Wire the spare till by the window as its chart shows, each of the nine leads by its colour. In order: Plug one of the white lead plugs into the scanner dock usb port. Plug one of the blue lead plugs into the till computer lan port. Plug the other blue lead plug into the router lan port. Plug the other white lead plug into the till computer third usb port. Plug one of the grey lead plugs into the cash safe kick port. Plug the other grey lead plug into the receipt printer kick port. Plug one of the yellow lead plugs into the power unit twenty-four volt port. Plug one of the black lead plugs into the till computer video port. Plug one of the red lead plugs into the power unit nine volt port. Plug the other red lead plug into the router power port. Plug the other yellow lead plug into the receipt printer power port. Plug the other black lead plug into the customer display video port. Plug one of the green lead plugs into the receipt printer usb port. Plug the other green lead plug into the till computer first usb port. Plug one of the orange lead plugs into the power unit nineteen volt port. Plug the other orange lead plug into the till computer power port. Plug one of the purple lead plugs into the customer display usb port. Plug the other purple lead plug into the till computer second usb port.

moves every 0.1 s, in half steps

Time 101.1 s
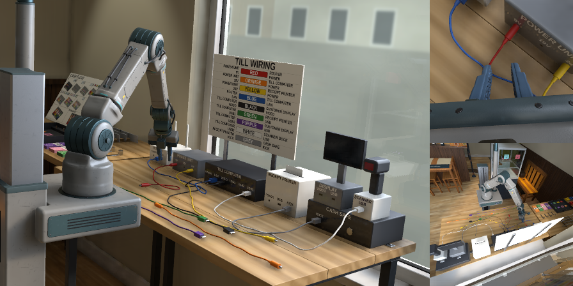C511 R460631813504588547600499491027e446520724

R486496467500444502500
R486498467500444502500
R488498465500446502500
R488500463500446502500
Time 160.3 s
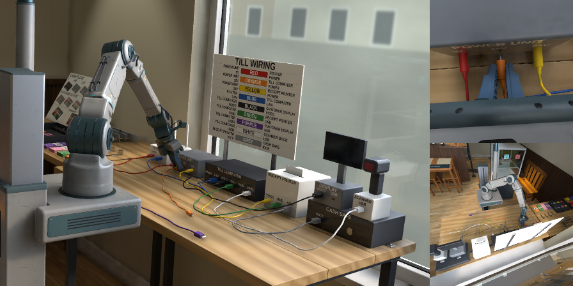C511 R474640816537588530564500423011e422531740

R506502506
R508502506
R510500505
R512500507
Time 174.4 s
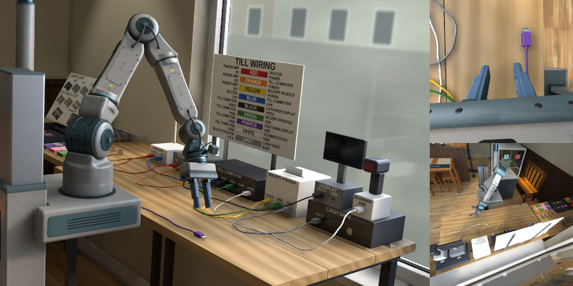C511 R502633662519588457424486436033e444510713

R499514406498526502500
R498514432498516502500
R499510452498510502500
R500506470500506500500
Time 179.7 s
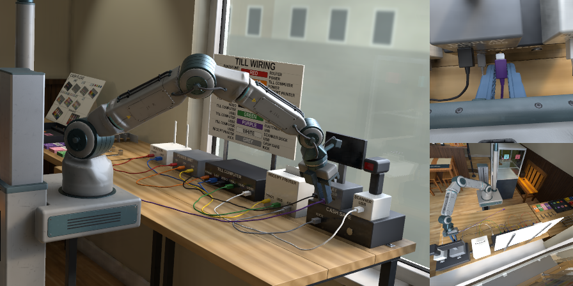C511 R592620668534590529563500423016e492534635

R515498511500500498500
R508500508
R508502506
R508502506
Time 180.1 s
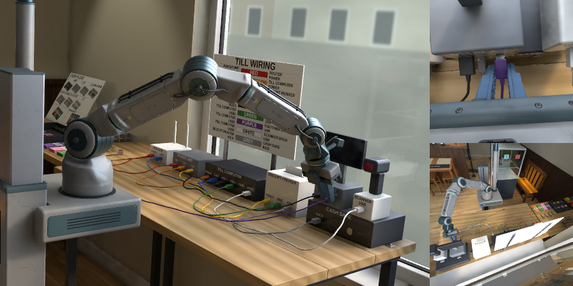C511 R594620669535589528563500423016e494535637

R508504508
R511504509
R515504511
R521504515
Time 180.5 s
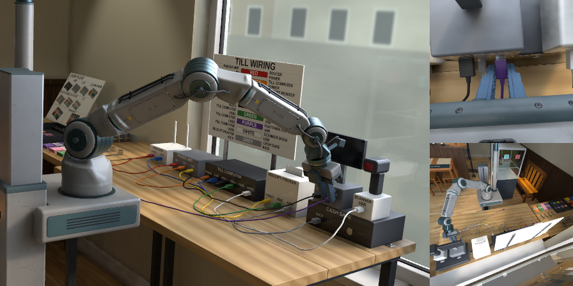C511 R594620669533590528564500423016e495536638

R527504520
R525502521
R517502513
R517502513
hold
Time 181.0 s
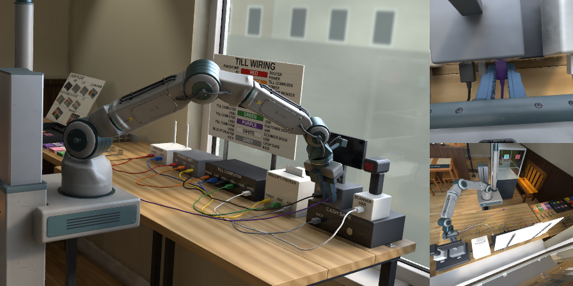C511 R596620671533590527563500423016e496538640

hold
R513502509
R506502506
R502502502
R498500498
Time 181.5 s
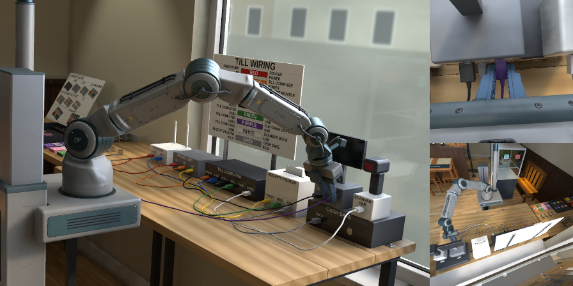C511 R596620671534590528563500422016e495537639

R496500498
hold
R496500498
hold
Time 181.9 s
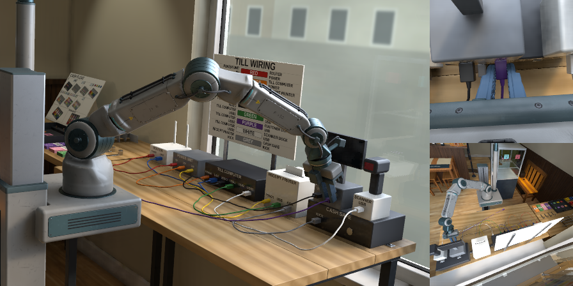C511 R596620671535589528563499423016e495536638

R498500498500500502513
hold
hold
hold
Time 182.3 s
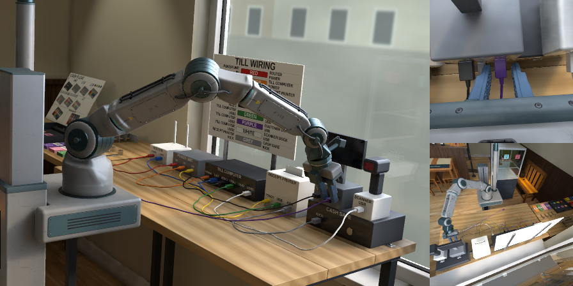C511 R595620670535589528563500422029e495536638

R498496500
R492482498500498500500
R480468499500496500500
R445464515502484500500
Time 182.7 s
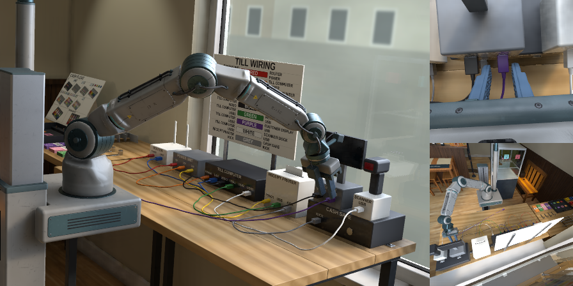C511 R592616670534589529565500424029e493533637

R406470537502470502503
R387480549502464502500
R381488555502462504500
R381492557502460504500
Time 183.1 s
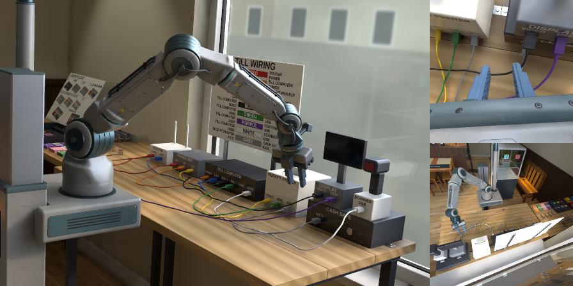C511 R568612680524589538583502444032e481522632

R381492557502460504500
R379494555502460504500
R379498555502458504500
R381506555502458504500e471486484
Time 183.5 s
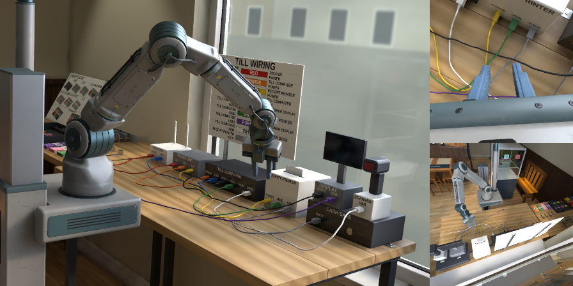C511 R542612692510589544596504471032e472515630

R381512555502458506500
R379516553500456506500
R379518553500456504500
R381518551500458504500
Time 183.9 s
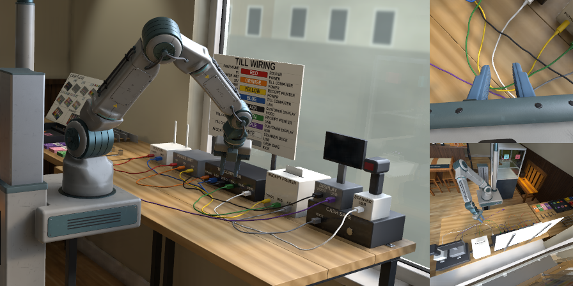C511 R516615703493589544600507502032e468512629

R381518549500458504500
R381518551500456504500
R383518551500456506500
R383518549500458506500
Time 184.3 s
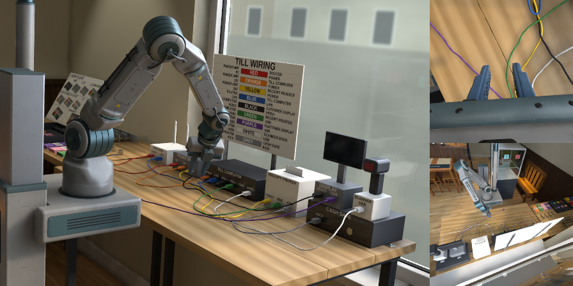C511 R490620714476589539594510534032e469512632

R383518549500458504500
R383518549498458504500
R383518547498458504500
R385520547498460504500
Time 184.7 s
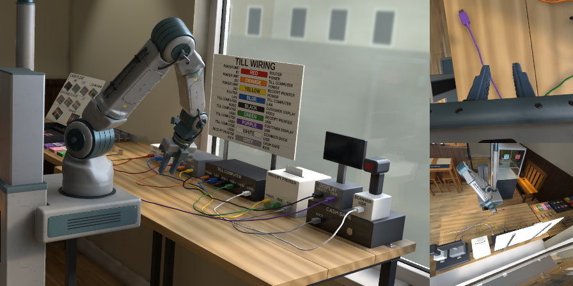C511 R465624724463588528578513561032e474512642

R385522547498462502500
R388530547498466502500
R394538544498472502500
R412538535500478502500
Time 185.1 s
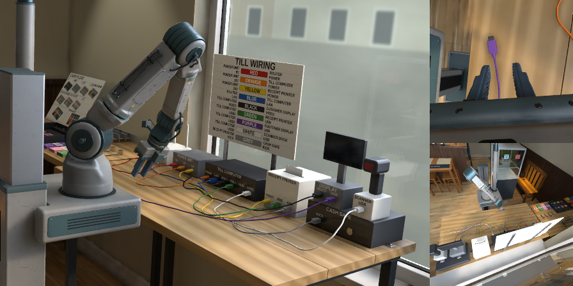C511 R441631733456588517561515578032e480514662

R430532528500484502500
R449524519500490502500
R467518514500494500500
R482510507
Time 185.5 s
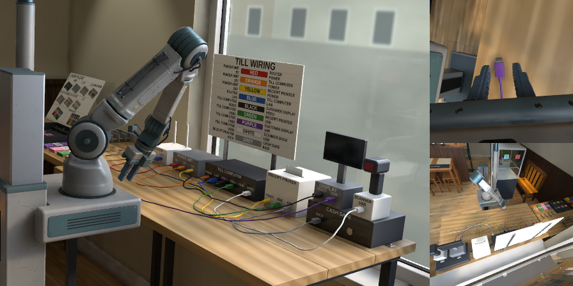C511 R431636737455588514555515582032e482517677

hold
hold
hold
R500510496502498500494
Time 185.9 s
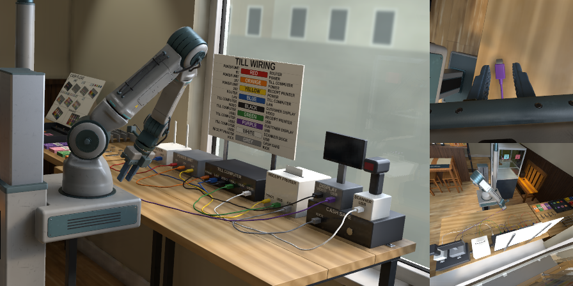C511 R431636737455588514555515582032e481517678

R500524492504496498500
R499532488506496496500
R499534490506498496500
R500528492504498498500
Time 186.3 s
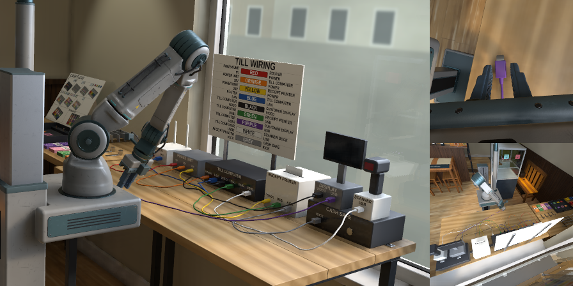C511 R431643735457589516554511584026e483520681

R500520496
R500514498
R498512498
R500508500
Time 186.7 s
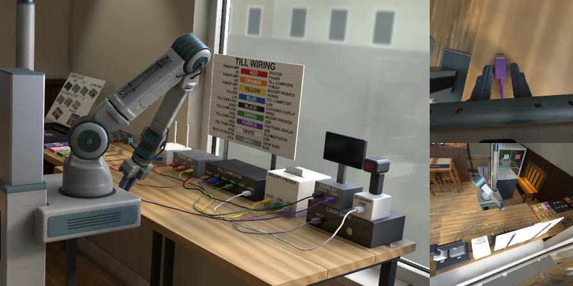C511 R431646735457589517553510584025e484522684

R500504500
R500504500500500500474
hold
hold
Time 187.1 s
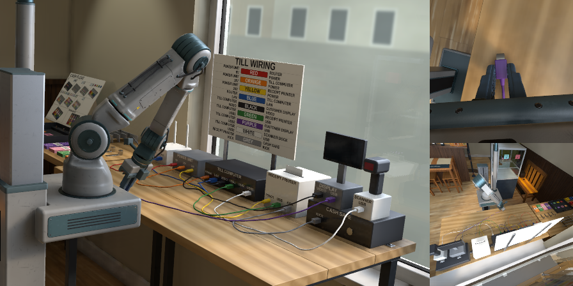C511 R431647735457589517553510584016e484522684

R500502498
hold
hold
R506482500498508500500
R518462503498518500500
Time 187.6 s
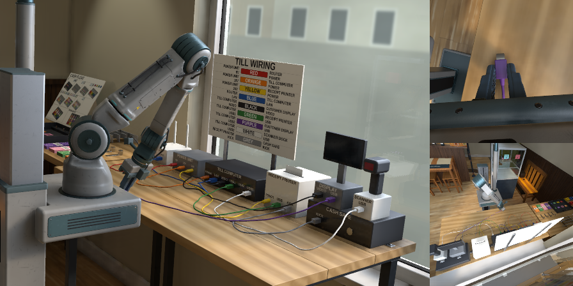C511 R432645735457589518555510583016e483521682

R543448508502532498500
R569448510502546498500
R587466511502554498500
R595488513502556498500
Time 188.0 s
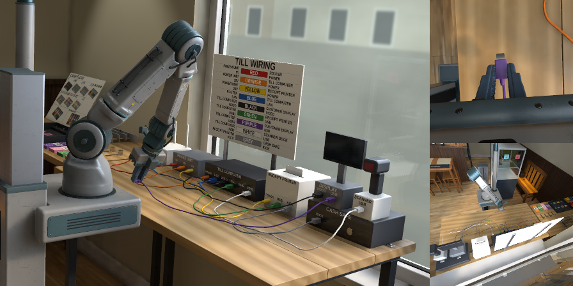C511 R445635737466589531578509561016e478513668

R599498512502556498500
R599498510502556498500
R599498508502554496500
R601498510500554496500
